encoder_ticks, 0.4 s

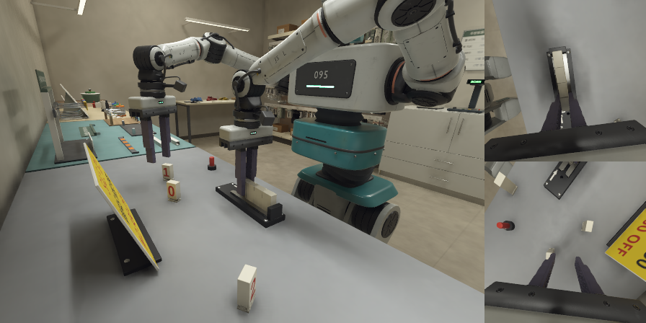R joints 113 23 -125 67 -60 77 92, 576 -195 98, 0 0 -100, 84 54 0, 50. L joints 115 10 -121 99 113 -62 169, 417 21 42, 0 -1 -100, 100 5 0, 17. Torso joints 339. Base. Camera 729 479 303, -52 -79 -32, -84 54 2
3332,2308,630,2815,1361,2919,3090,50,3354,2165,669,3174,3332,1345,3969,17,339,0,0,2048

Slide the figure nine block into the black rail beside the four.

3332,2307,630,2813,1361,2920,3089,50,3351,2167,666,3173,3334,1341,3964,38,339,0,0,2048
